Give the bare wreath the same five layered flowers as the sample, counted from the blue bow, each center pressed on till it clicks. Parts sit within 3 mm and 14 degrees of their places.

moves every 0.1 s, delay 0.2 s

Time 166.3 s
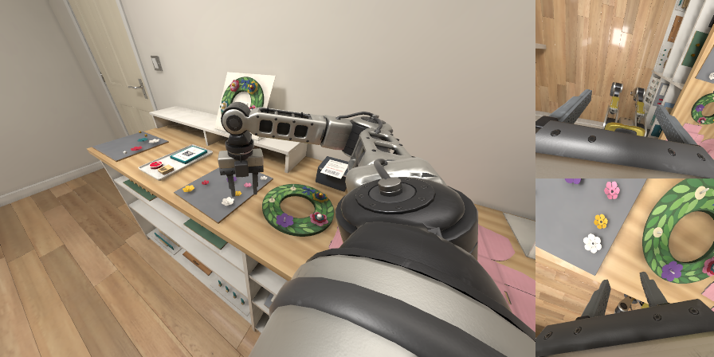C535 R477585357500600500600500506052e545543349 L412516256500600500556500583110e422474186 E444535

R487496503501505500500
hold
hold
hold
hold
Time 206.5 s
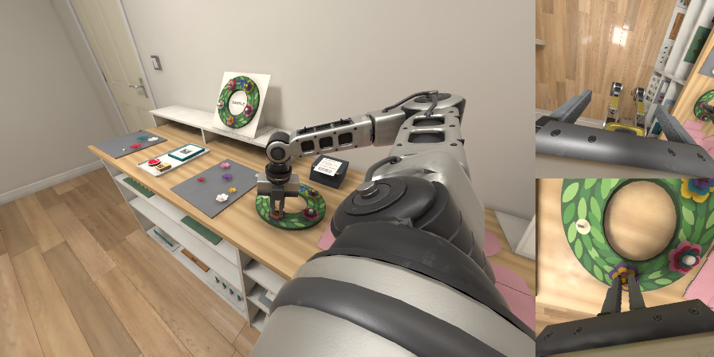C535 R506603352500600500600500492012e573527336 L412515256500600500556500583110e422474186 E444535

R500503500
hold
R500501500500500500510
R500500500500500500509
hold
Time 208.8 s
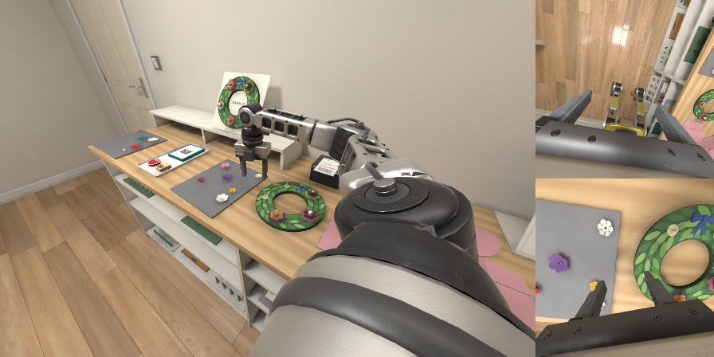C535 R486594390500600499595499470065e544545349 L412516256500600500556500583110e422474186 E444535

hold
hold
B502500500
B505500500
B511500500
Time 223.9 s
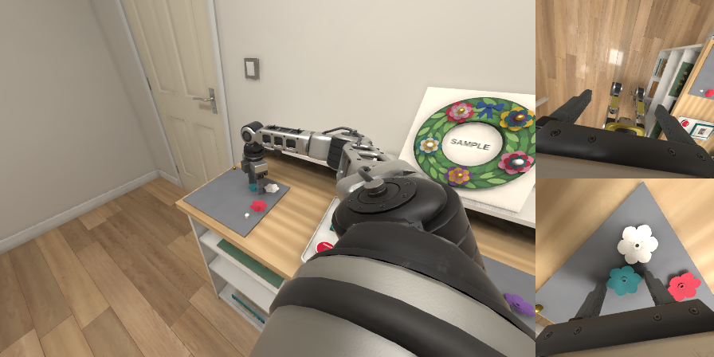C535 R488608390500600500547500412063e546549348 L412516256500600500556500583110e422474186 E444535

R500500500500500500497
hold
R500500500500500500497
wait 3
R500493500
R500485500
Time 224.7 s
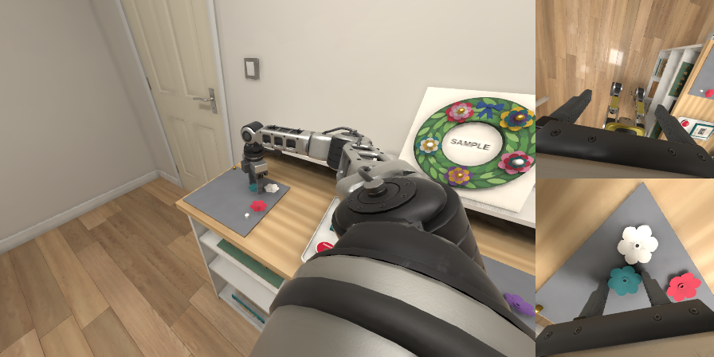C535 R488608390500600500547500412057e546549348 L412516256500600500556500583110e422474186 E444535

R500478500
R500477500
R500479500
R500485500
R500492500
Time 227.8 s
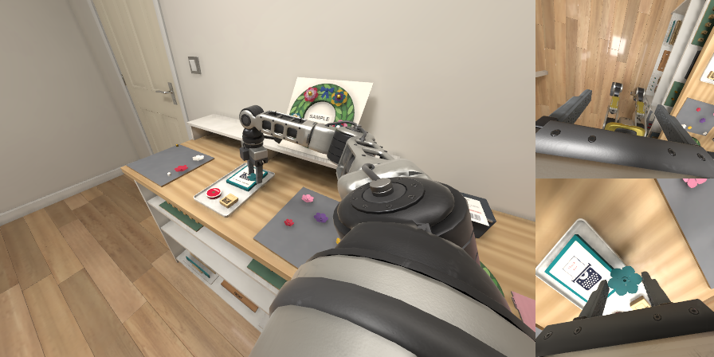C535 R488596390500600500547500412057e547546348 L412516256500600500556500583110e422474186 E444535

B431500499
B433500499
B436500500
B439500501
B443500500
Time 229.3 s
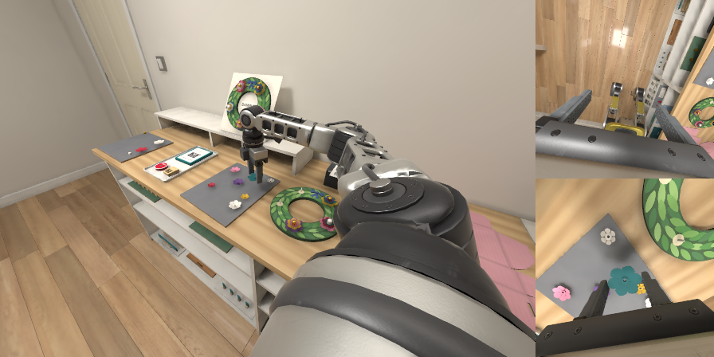C535 R488596390500600500547500412057e547546348 L412516256500600500556500583110e422474186 E444535

hold
hold
hold
hold
R504499497500497500500
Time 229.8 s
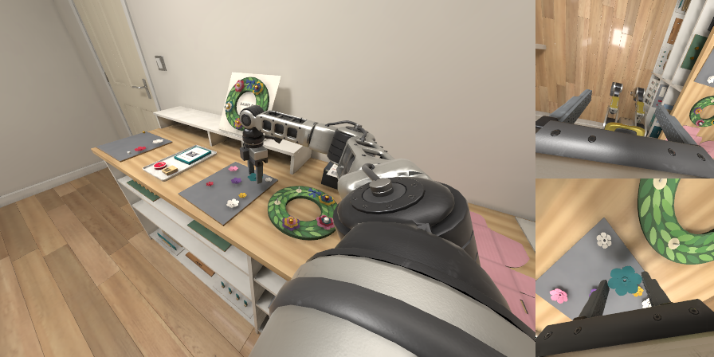C535 R488596390500600500547500412057e547546348 L412516256500600500556500583110e422474186 E444535

R508498494500493500500
R514497490500489500500
R518497487500486500500
R521496485500485500500
R523496483500484500500
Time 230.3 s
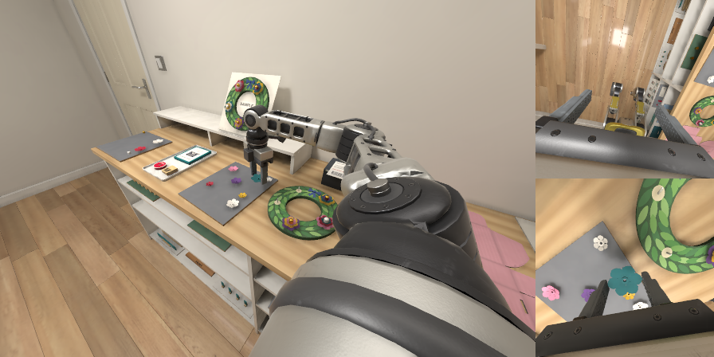C535 R493595386500600500560500420057e554543346 L412516256500600500556500583110e422474186 E444535

R523497483500483500500
R522499484500484500500
R521501485499487500500
R520504485499491500500
R516508489500495500500
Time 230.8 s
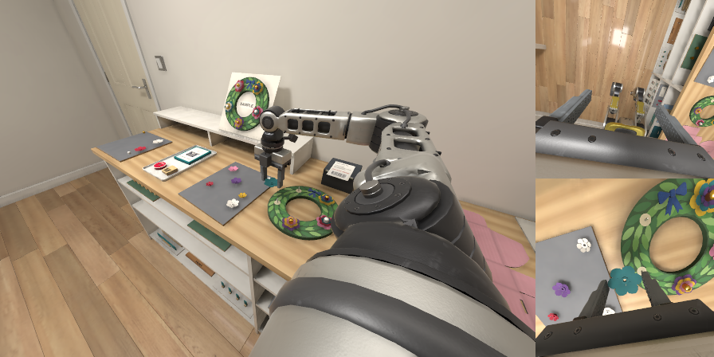C535 R505594377500600500580500440057e567533340 L412516256500600500556500583110e422474186 E444535

R511511493
R505508496
hold
hold
hold
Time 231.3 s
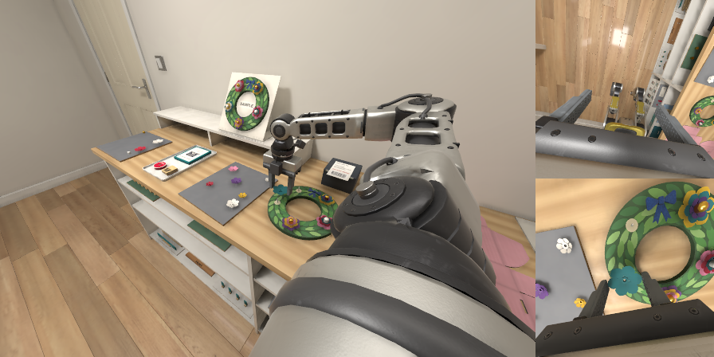C535 R510598373500600500583500444057e571529337 L412516256500600500556500583110e422474186 E444535

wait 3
R496505495
R493510491
R493512491
R496511495
R499510498
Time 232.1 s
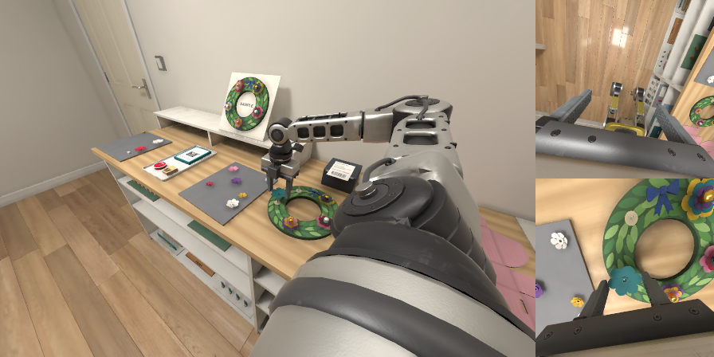C535 R508601371500600500583500444057e571530338 L412516256500600500556500583110e422474186 E444535

R500510499
R500510500
R500510500
R500506500
hold
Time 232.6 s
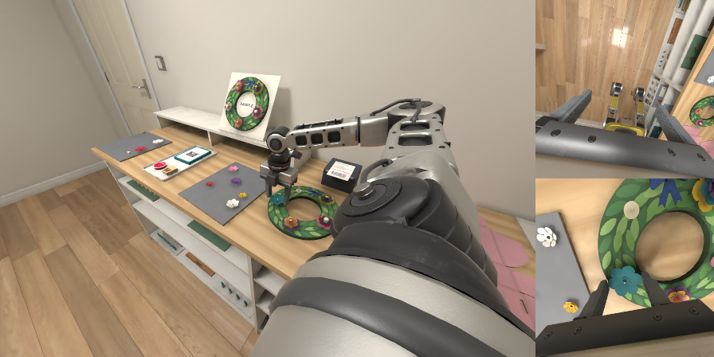C535 R508606370500600500583500444057e570531339 L412516256500600500556500583110e422474186 E444535

hold
hold
R500500500
hold
hold
R500500500500500500507
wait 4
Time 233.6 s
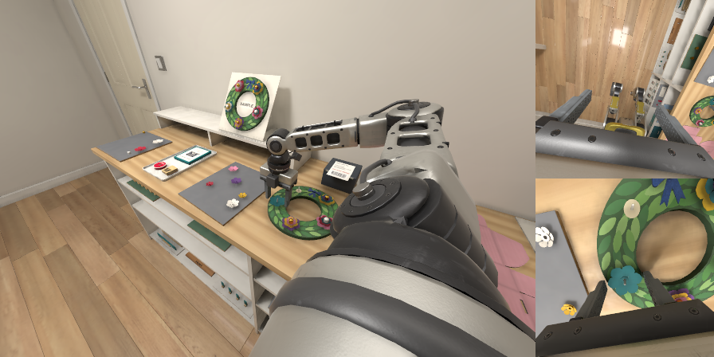C535 R508607370500600500583500444064e570531339 L412516256500600500556500583110e422474186 E444535

hold
R500490500
R498480500500500500497
R486475499
R473476498499500500497
R461482498
R455490498500500500497
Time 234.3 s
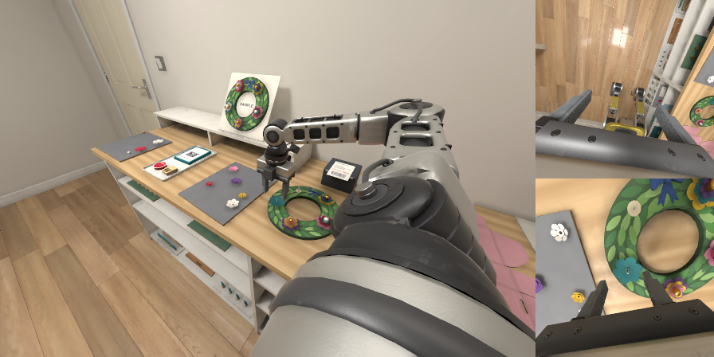C535 R502597370500600500583500444058e567533340 L412516256500600500556500583110e422474186 E444535

R452497497500499500500
R453500498500499500497e458525513
R455504498e458519510
R460508497
R472513498
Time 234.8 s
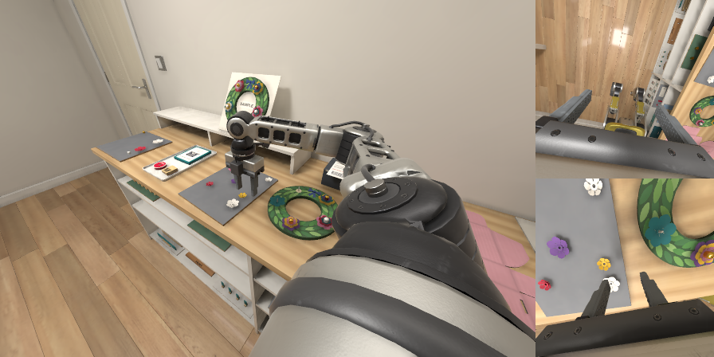C535 R480595369500600499583500445052e551545347 L412516256500600500556500583110e422474186 E444535

R485514499
R494509500
hold
hold
hold
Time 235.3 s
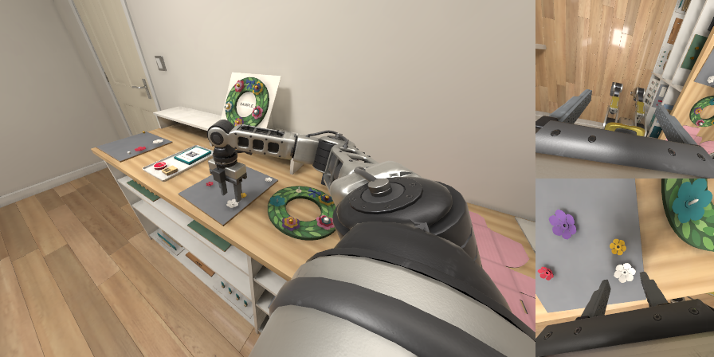C535 R469600368500600500583500445052e538551349 L412516256500600500556500583110e422474186 E444535

hold
R500508500
R500516500
R501518500
R501515500
R500509500
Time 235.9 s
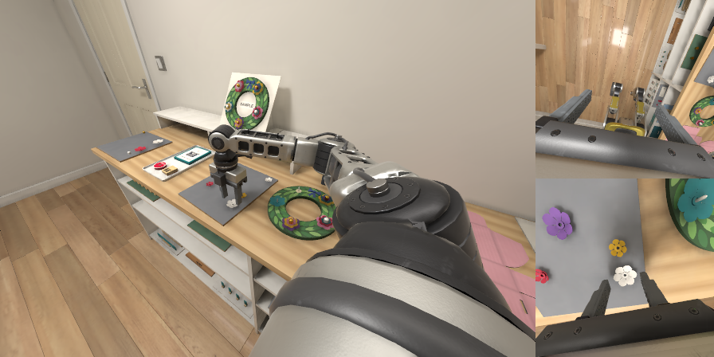C535 R469605368500600500583500445052e539553348 L412516256500600500556500583110e422474186 E444535

hold
hold
R500500500500500500497
hold
R500500500500500500497
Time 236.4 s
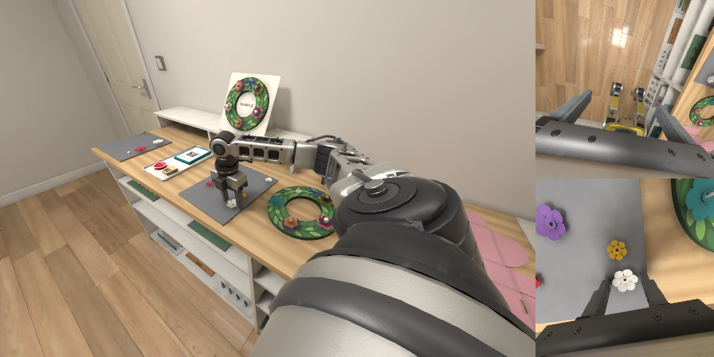C535 R469608368500600500583500445049e539554348 L412516256500600500556500583110e422474186 E444535

hold
R500500500500500500497
hold
R500500500500500500497
hold
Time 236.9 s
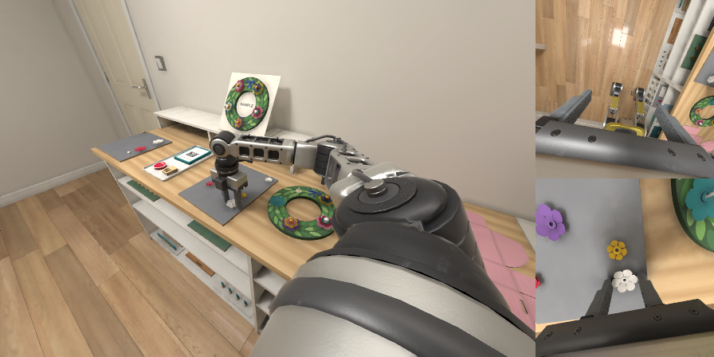C535 R469608368500600500583500445043e539554348 L412516256500600500556500583110e422474186 E444535

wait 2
R500490500
R502480500
R514475501
R528476502
R539481502
R544488502500501500500
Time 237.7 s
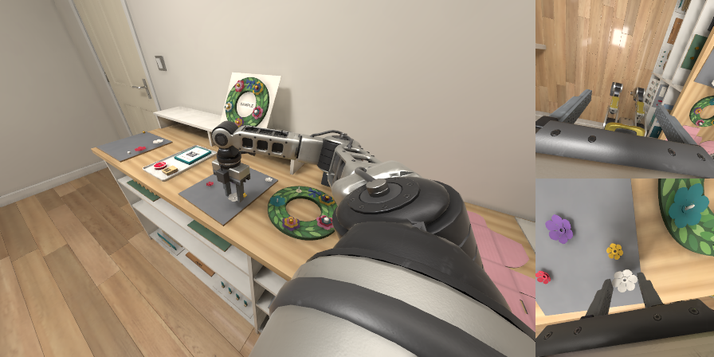C535 R475598368500600500583500445043e544549348 L412516256500600500556500583110e422474186 E444535

R546493502
R547496502500500500500
R545500502500500500500
R540504502
R528509502
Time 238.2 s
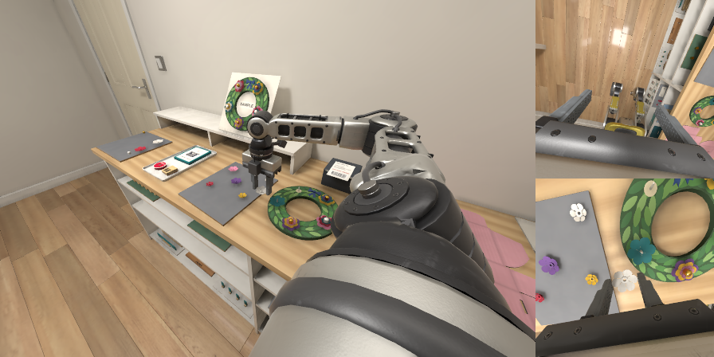C535 R497595369499600501583501444043e562538343 L412516256500600500556500583110e422474186 E444535

R516512501
R507508500
R502503500
hold
hold
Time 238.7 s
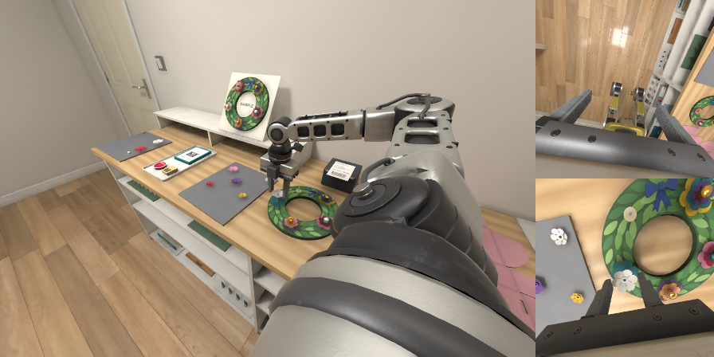C535 R508598370499600500583501444043e571528338 L412516256500600500556500583110e422474186 E444535

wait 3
R500505500
R500510500
R500512500
R500511500
R500510500
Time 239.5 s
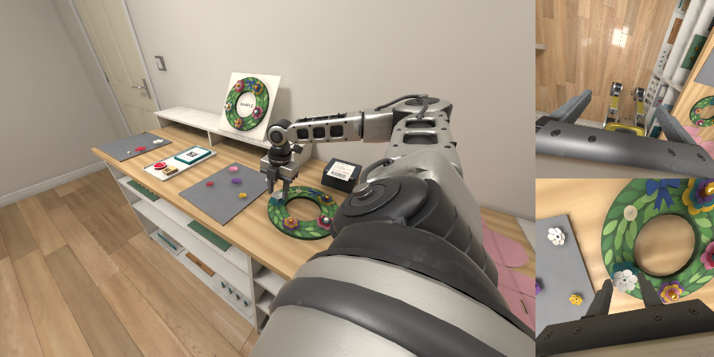C535 R508601370500600500583500444043e570529338 L412516256500600500556500583110e422474186 E444535

R500509500
R500506500
hold
hold
hold
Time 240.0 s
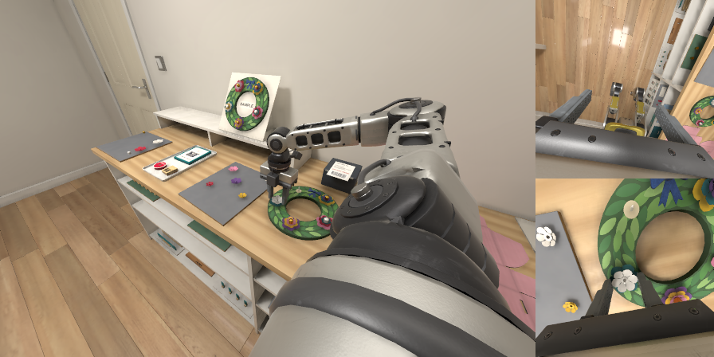C535 R508606370500600500583500444043e570530339 L412516256500600500556500583110e422474186 E444535

hold
R500500500500500500507
hold
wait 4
R499488500
R497477501500499500497
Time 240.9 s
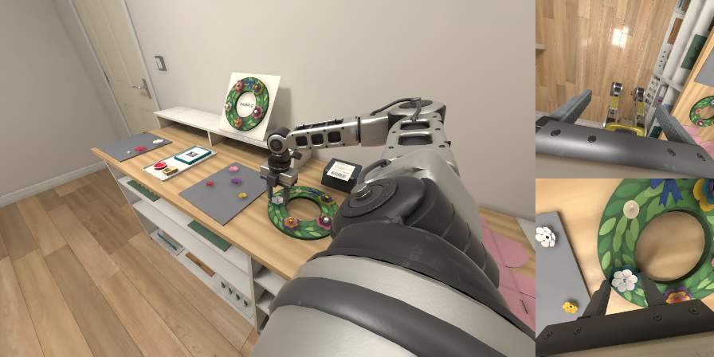C535 R508606370500600500583500444050e570530339 L412516256500600500556500583110e422474186 E444535

R488476504500496500500
R478482506500492500497
R473489508500487500500
R473493508500483500497
R473497508500481499500
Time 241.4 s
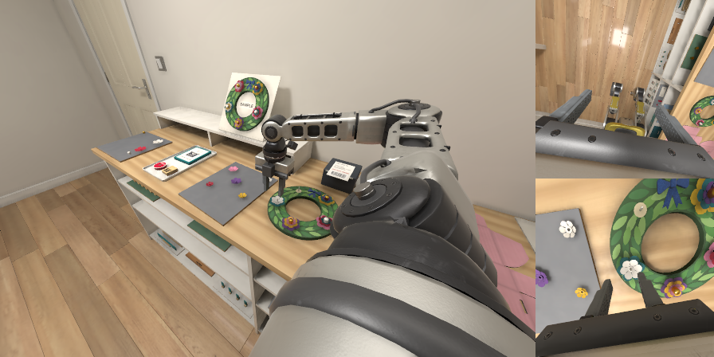C535 R501596372499600500587501451044e565535341 L412516256500600500556500583110e422474186 E444535

R471499508500481499497
R471500508500481500500e471516510
R473501508501482500500
R475503507501483500500
R478507506500485500500
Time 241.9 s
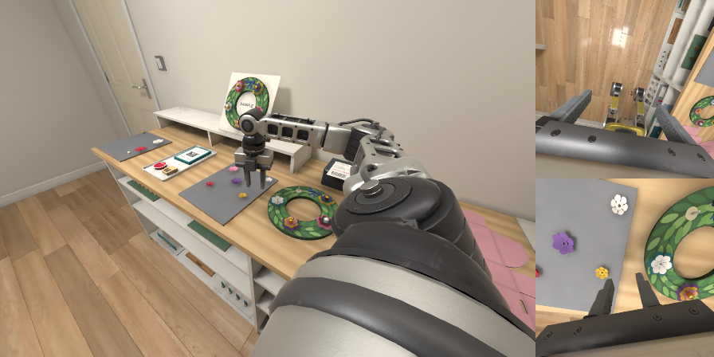C535 R486595376500600500599500484038e551545347 L412516256500600500556500583110e422474186 E444535

R482512505500491500500
R487515503
R493511502
hold
hold
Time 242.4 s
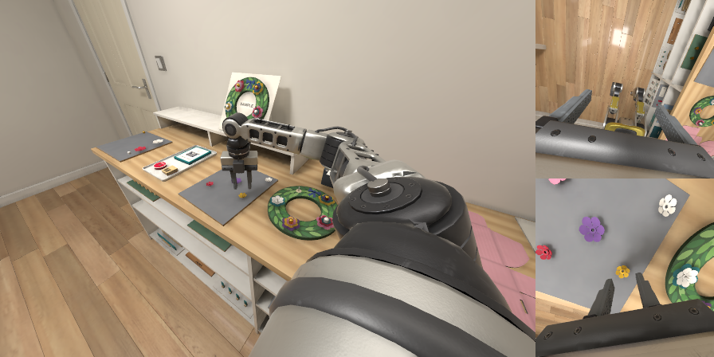C535 R477599379501600500600499502038e542550348 L412516256500600500556500583110e422474186 E444535

hold
R500500500
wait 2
R500508500500500501500
R501516500
R501518500
